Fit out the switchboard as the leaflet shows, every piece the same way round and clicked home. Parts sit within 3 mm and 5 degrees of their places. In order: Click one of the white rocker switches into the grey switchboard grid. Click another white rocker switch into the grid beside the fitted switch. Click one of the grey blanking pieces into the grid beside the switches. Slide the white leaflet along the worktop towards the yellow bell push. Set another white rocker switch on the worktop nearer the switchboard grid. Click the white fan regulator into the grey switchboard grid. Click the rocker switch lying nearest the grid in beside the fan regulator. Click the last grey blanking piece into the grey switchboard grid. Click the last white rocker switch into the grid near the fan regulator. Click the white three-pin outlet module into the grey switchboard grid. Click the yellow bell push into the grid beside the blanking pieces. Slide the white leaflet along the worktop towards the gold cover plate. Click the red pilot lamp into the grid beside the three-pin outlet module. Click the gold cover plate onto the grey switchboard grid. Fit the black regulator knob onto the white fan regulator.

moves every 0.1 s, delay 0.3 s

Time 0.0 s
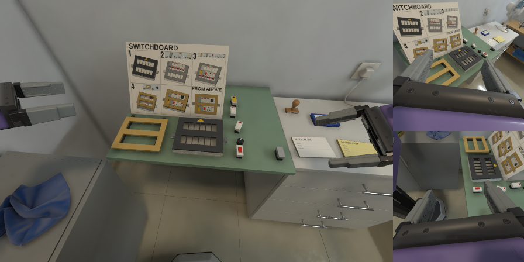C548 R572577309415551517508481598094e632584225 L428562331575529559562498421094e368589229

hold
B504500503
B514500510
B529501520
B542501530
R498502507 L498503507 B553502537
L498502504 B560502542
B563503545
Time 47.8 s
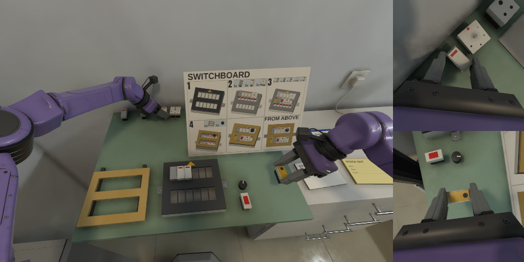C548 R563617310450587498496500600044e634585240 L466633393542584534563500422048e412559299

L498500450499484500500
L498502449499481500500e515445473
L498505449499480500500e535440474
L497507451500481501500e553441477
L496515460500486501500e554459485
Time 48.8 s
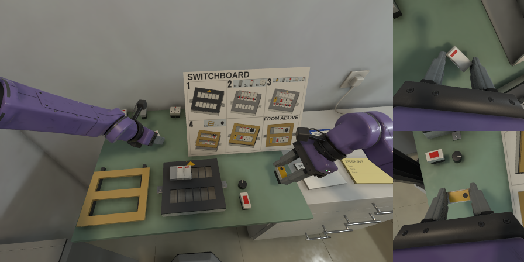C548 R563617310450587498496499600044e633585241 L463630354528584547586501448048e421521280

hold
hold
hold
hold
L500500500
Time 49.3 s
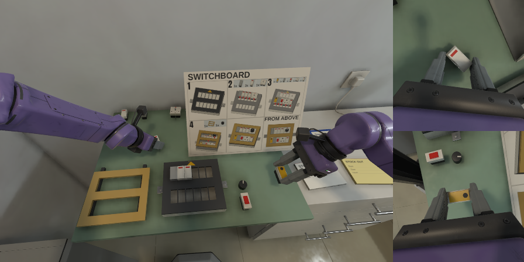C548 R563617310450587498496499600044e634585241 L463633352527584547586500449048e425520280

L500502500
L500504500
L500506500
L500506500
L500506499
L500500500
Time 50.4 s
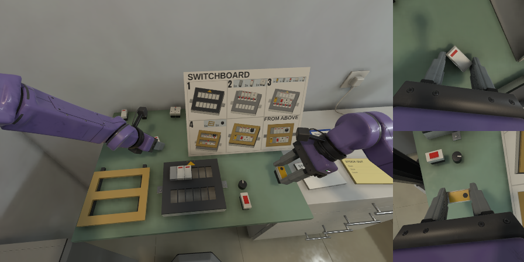C548 R563617310450587498496499600044e634585241 L463634352528584547586500449048e426521281

L500499499500500500518
hold
hold
hold
hold
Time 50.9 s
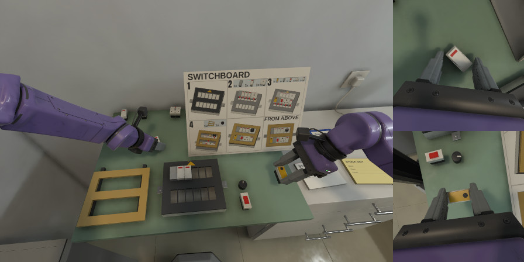C548 R563617310450587498496500600044e634585240 L463634352528584547586500448057e426521281

hold
L499486500
L499472500
L500461500
L501462503500499500500
L506474518501496500500
L512487537501491500500
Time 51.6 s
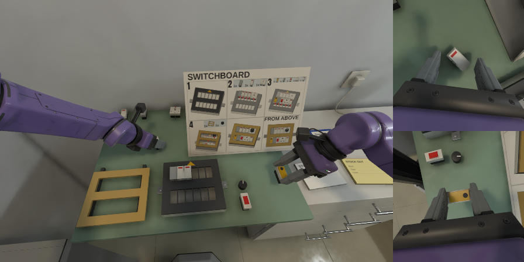C548 R563617310450587498496500600044e634585240 L463628351528584547586500449066e422519278

L517498550501488499500
L518501555501487499500e537514530
L518501555501487499500
L517500554502487499500
L517500553502486499500
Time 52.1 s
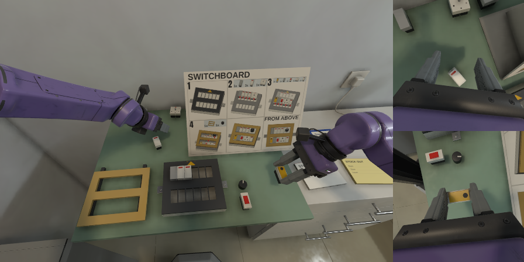C548 R563617310450587498496499600044e634585241 L466620362524584549590501456066e422520279

L517501554502486500500
L518501554502486500500
L517501552502487500500
L512500536502491499500
hold
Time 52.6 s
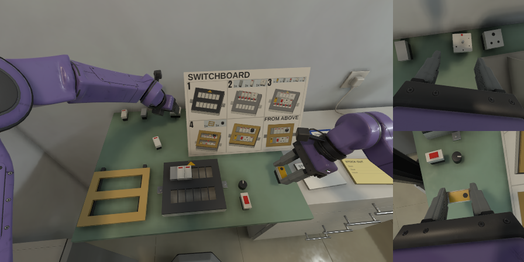C548 R563617310450587498496499600044e634585241 L474620385514583554597500475066e436530291

hold
hold
hold
L501516500
L501531500
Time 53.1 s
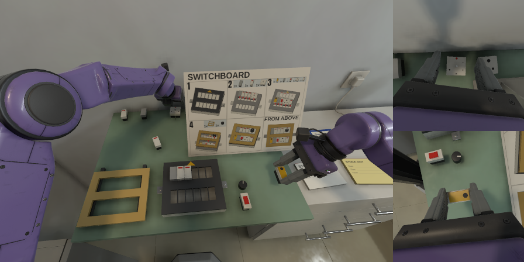C548 R563617310450587498496500600044e634585240 L479621399508582557599500487066e444540298

L500535499e510516507
L499526500e509511504
L500513500e506506502
Le502503501
hold
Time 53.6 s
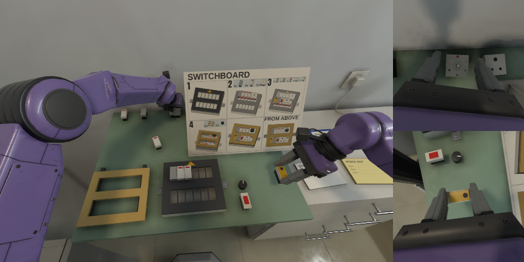C548 R563617310450587498496500600044e634585240 L479628399508582557599500487066e446543299

L500500500500500501460
L500500500500500501460
L500500500500500500460
L500500500500500500490
L499500500500500500490
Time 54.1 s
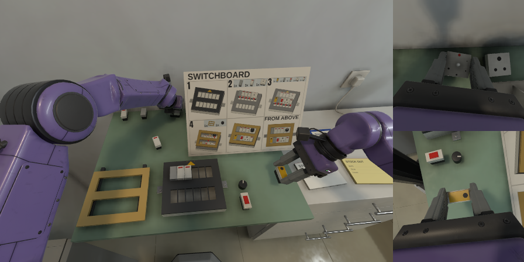C548 R563617310450587498496500600044e634585241 L479631399508582557599500487046e447545300

L499500500500500500490
hold
hold
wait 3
L500479500
L500458498
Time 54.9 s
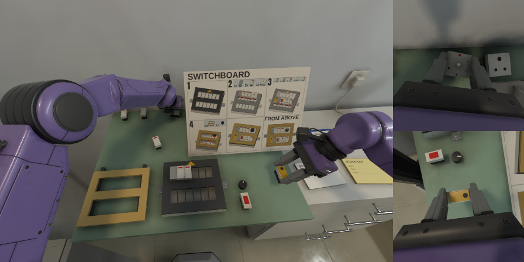C548 R563617310450587498496500600044e634585241 L479631399508582557599500487045e447545300

L498446487
L495453472500499500500
L493468455500497500500
L491482444499496500500
L491491438499496500500e510455456
L491494436499496500500e515460454
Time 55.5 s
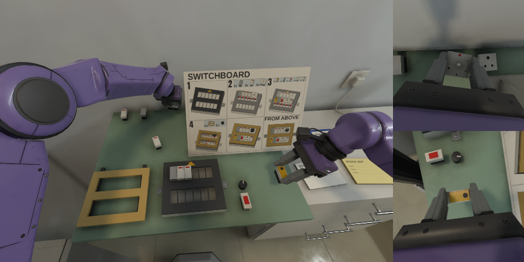C548 R563617310450587498496500600044e634585240 L478619396508582557599500487045e444534294

L495496436499495500500e517466454
L500499435499495500500e518472454
L509502437499495500500e520478456
L517504439499496500500e521484459
L526506442499496500500e521489464
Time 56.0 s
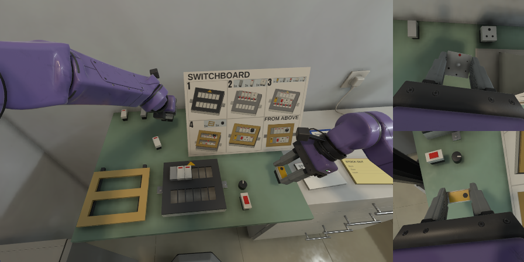C548 R563617310450587498496500600044e634585241 L475611370504581558600500493045e448515275

L533506446499496500500e518493469
L540506451499496500500e514496478
L545506456499496500500e508499488
L549505459499496500500e504501499
L551505463499496500500e503503507
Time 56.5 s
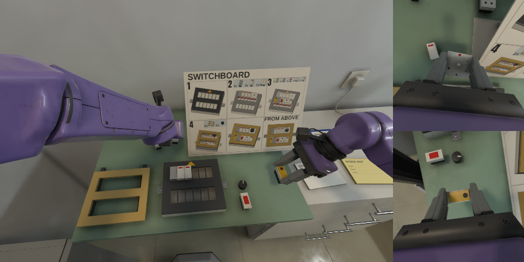C548 R563617310450587498496500600044e634585241 L482612344501581558600500499045e458508257

L548511467499496500500e508507514
L540518472e513511517
L526516482e512509513
L512509491e506505507
Le501501503
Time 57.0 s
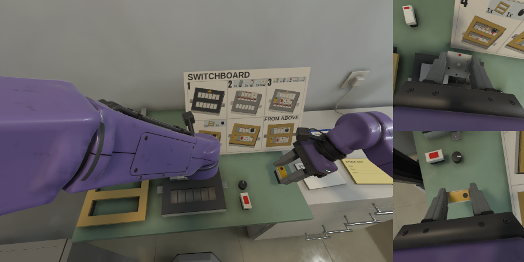C548 R563617310450587498496500600044e634585241 L500614327497582557600500505045e461509256

hold
hold
hold
Le489503514
Le478506529
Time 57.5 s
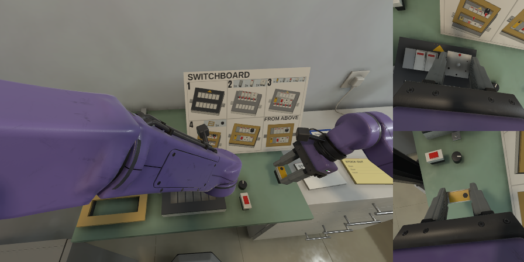C548 R563617310450587498496500600044e634585240 L509619321496582557600500507045e464511259

L500500500e469510540
Le467515543
Le467520542
Le468524541
L500502500501499500500e475524536
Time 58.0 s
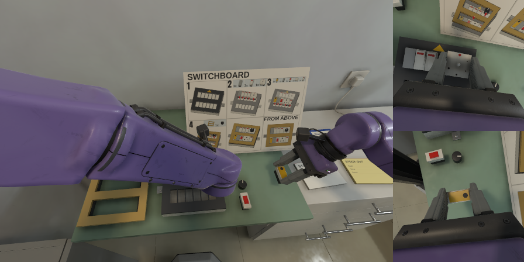C548 R563617310450587498496499600044e634585241 L509619321496582557600500506045e458513267

L499507500501497500500e488519525
L499512499e501513514
L499514499500498500500e506508507
L500514498
L500513499
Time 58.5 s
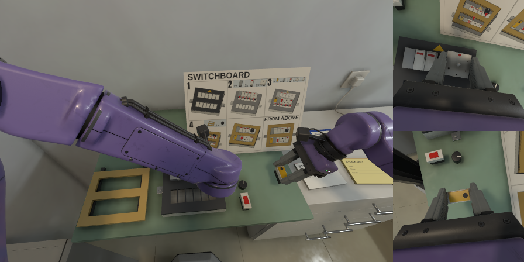C548 R563617310450587498496499600044e634585240 L509619321496582557600500508045e446522283

L500512500
L499512500
L499512500
L499514500
L499512500
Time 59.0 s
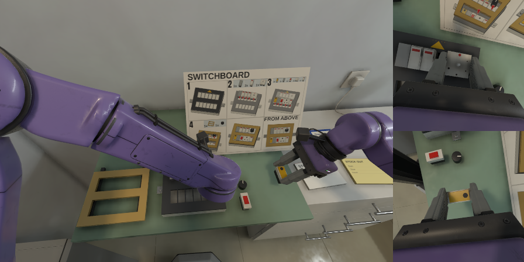C548 R563617310450587498496500600044e634585241 L509625321495582557600500509045e449525286

L499511500
L499506500
L499503500
L499501500
hold
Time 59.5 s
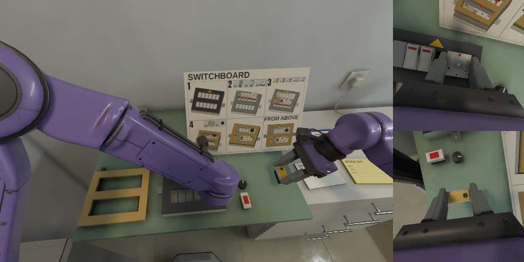C548 R563617310450587498496499600044e634585241 L509628321495581558600499509045e451526288

hold
L499501500499500501512
hold
hold
hold
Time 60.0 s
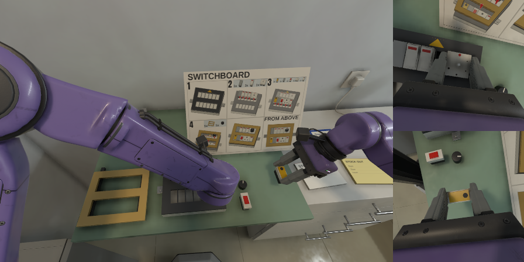C548 R563617310450587498496500600044e634585241 L509628321495582558600499509045e450526287

L500499500
hold
hold
hold
L500483500
L498469501500501500500
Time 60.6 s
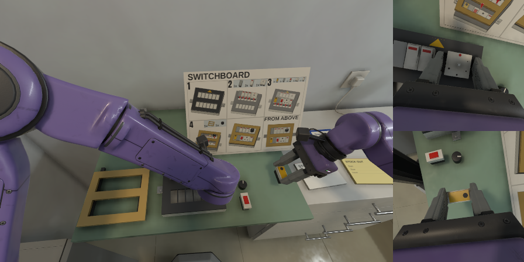C548 R563617310450587498496499600044e634585241 L509628321495582557600500509057e450526287

L490469507500507500500
L482482513499515500503
L475494519499520500500e453497496
L472498521498523500504e450501496
L472499522498523500500e450504495
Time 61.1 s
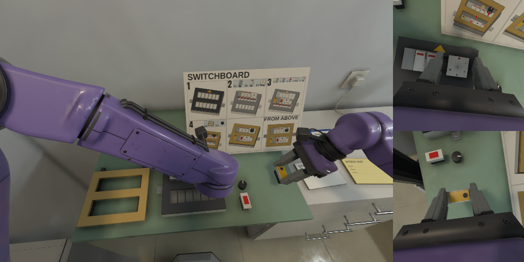C548 R563617310450587498496499600044e633585241 L507620322497582557600500505057e445523285

L472499521498523500500
L473499520499522500500
L472500519499522500500
L472501520499523501503
L472501520499523501500
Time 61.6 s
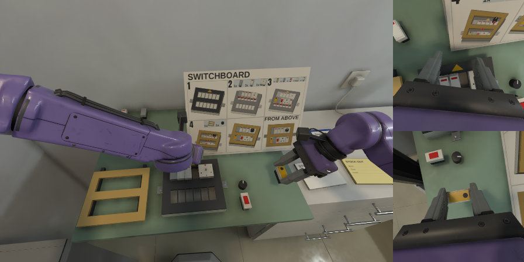C548 R563617310450587498496499600044e634585240 L497619331514583553597500474061e424523283

L472501520499523501500
L472501520499523501500
L472502519499523501500
L472502519499523501500
L471502519499523501500
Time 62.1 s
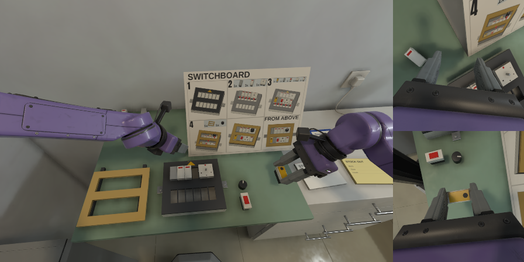C548 R563617310450587498496499600044e634585240 L485619339530585544582500443064e405530280

L471501519499523501500
L471502519499523501500
L472501518499522501500
L481501512500516501500
L490500506
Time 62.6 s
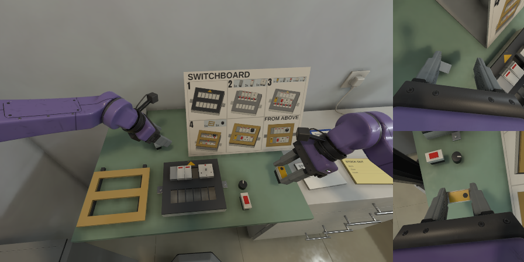C548 R563617310450587498496499600044e634585240 L473620348542586530559500419064e391543279

hold
hold
hold
L500516500
L500531501
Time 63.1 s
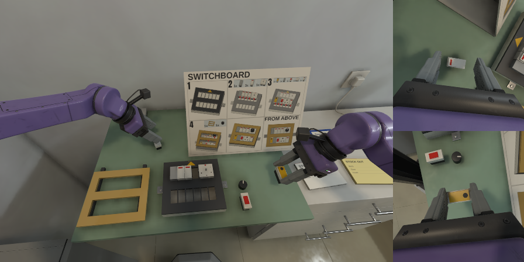C548 R563617310450587498496500600044e634585240 L465620353546586520540500408064e388549279

L500535500
L500526500
L500514500
hold
L500501500500500501500
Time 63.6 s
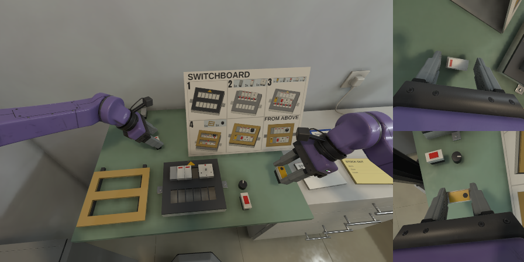C548 R563617310450587498496500600044e634585240 L465629353546586520540500409064e389552281

L500500500500500501460
L500500500500500500460
L500500499500500500460
L500500499500500500490
L500500499500500500490
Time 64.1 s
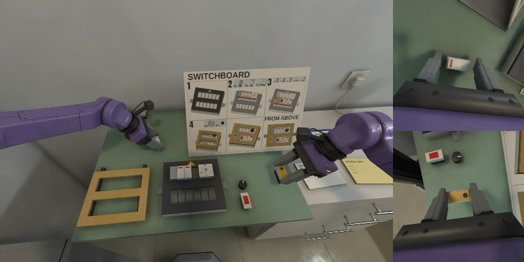C548 R563617310450587498496500600044e634585241 L465631353545587520540500409062e389553283

L500500500500500500490
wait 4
L500478500
L502457498500501500500
L511447490500503500500
L522456479500506500500
L535473468500509500500e507483497
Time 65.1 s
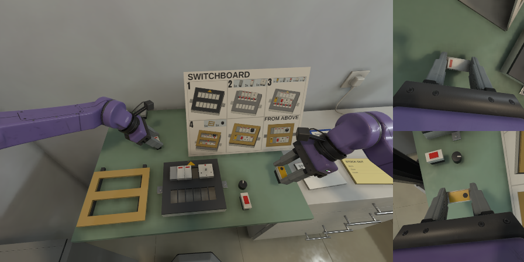C548 R563617310450587498496500600044e634585240 L465630353545587520540500409044e389553282

L543488462499512500500e510486502
L548497457499513500500
L549500455499513500500
L549500455500513499500
L548501455500513499500
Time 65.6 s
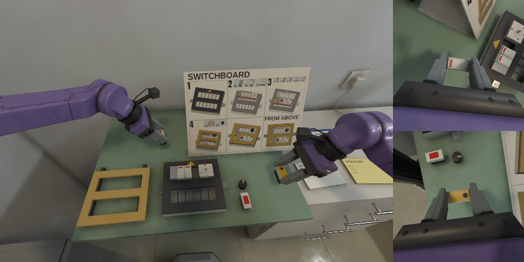C548 R563617310450587498496500600044e634585241 L475614344547587516532501405043e390545279

L544509459500512499500
L537515465500510500500
L524514478499507499500
L512508490
hold
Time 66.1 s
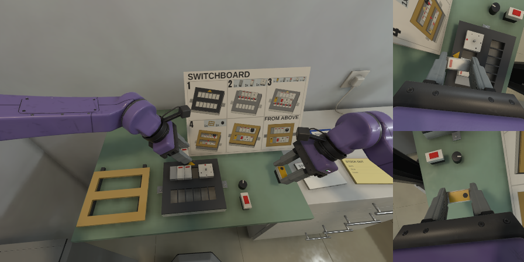C548 R563617310450587498496500600044e634585241 L494614326549587507515500401043e398541284

L499501499500500500500
hold
hold
L500505501
L500511501
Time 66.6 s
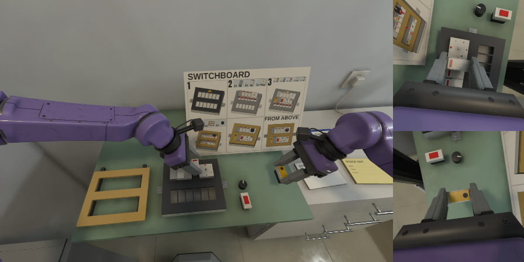C548 R563617310450587498496500600044e634585240 L502618318550587503507499400043e402542287

L500515501
L500515501
L500513500
L500513500
L500512500e504500503
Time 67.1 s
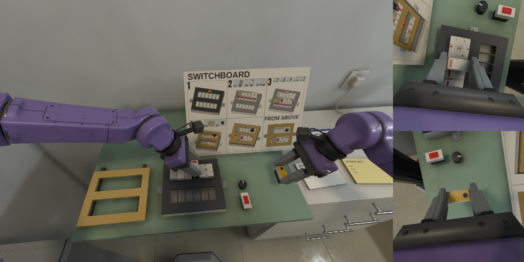C548 R563617310450587498496500600044e634585241 L502620319550587503507499400043e402543288

L500512500
L500513500500499500500
L500512500
L500511500
hold
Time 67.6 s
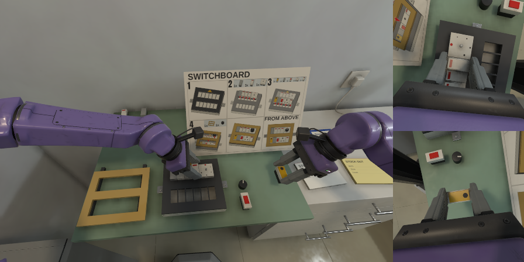C548 R563617310450587498496499600044e634585241 L502626319550587503507500400043e404544290

L500504500
L500502500
L500501500
hold
hold
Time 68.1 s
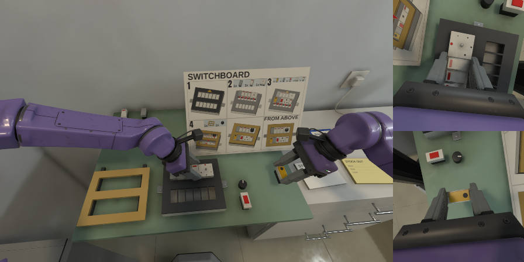C548 R563617310450587498496499600044e634585241 L502628319550586504508500400043e404544290

L500500500500500500500
hold
hold
hold
L500500500500500500512
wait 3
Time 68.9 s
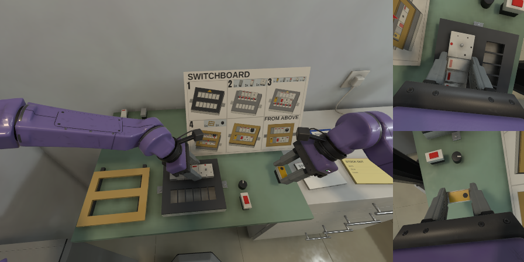C548 R563617310450587498496500600044e634585241 L502628319550587504508500400043e404544290

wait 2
L500484500
L498471502500499500500
L490471514500492500500
L480483527500485500495
L473494537500479499500
L470498542500477499496
